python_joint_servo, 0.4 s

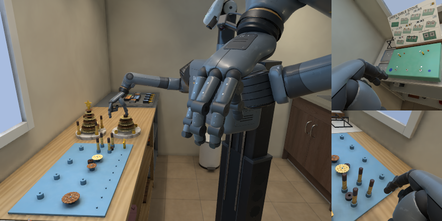R joints -37 58 42 106 94 -70 -12, 355 -561 171, -5 32 -95, 100 1 -5, 58, tips 17 -5 124, 28 97 125, 6 44 75, -13 40 67. L joints 80 139 -62 114 -71 72 -160, 393 441 476, 0 0 -100, -94 -34 0, 96, tips 17 13 122, 29 -106 123, 6 -107 125, -18 -107 121. Torso joints 739. Base. Camera 599 706 596, -38 -87 -30, -92 40 1
right.servo_j([-0.644, 1.014, 0.726, 1.858, 1.648, -1.221, -0.210])
right.gripper.move(0.058)
right.move_thumb(0.017, -0.005, 0.124)
right.move_index(0.028, 0.097, 0.125)
right.move_middle(0.006, 0.044, 0.075)
right.move_ring(-0.013, 0.040, 0.067)
left.servo_j([1.399, 2.431, -1.077, 1.985, -1.246, 1.252, -2.793])
left.gripper.move(0.096)
left.move_thumb(0.017, 0.013, 0.122)
left.move_index(0.029, -0.106, 0.123)
left.move_middle(0.006, -0.107, 0.125)
left.move_ring(-0.018, -0.107, 0.121)
torso.move(0.739)
base.move(0.000, 0.000, 0.000)

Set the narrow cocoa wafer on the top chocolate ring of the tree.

right.servo_j([-0.593, 1.016, 0.528, 2.051, 1.448, -1.054, 0.070])
right.move_thumb(0.017, -0.004, 0.124)
right.move_ring(-0.013, 0.040, 0.066)
left.servo_j([1.399, 2.430, -1.076, 1.986, -1.246, 1.253, -2.792])
